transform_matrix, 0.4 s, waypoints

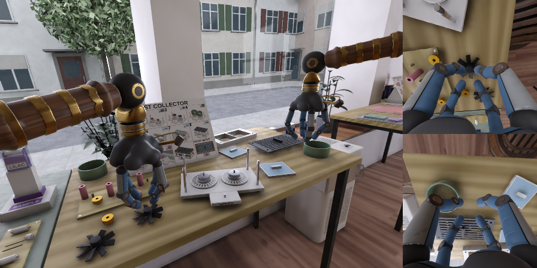R 447 -522 104, 0 1 -100, 72 69 0, 49, tips 0 -34 179, 35 0 179, 0 34 179, -35 0 179. L 478 142 64, 0 1 -100, -83 -56 0, 36, tips 0 27 179, 28 0 179, 0 -28 179, -28 0 179. Base. Camera 8 219 378, 83 -47 -31, -51 -86 -6
right matrix: -0.690 0.724 -0.001 0.447 0.724 0.690 0.006 -0.522 0.005 0.004 -1.000 0.104; gripper: 0.049; thumb: 0.000 -0.034 0.179; index: 0.035 0.000 0.179; middle: 0.000 0.034 0.179; ring: -0.035 0.000 0.179
left matrix: 0.564 -0.826 -0.001 0.478 -0.826 -0.564 0.007 0.142 -0.006 -0.004 -1.000 0.064; gripper: 0.036; thumb: 0.000 0.027 0.179; index: 0.028 0.000 0.179; middle: 0.000 -0.028 0.179; ring: -0.028 0.000 0.179
base: 0.000 0.000 0.000

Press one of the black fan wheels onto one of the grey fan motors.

right matrix: -0.697 0.717 -0.003 0.435 0.717 0.697 -0.001 -0.607 0.001 -0.003 -1.000 0.093; thumb: 0.000 -0.034 0.178; index: 0.036 0.000 0.179; middle: 0.000 0.034 0.178; ring: -0.036 0.000 0.178
left matrix: 0.564 -0.825 -0.001 0.478 -0.825 -0.564 0.007 0.142 -0.006 -0.004 -1.000 0.064; thumb: 0.000 0.028 0.178; index: 0.028 0.000 0.178
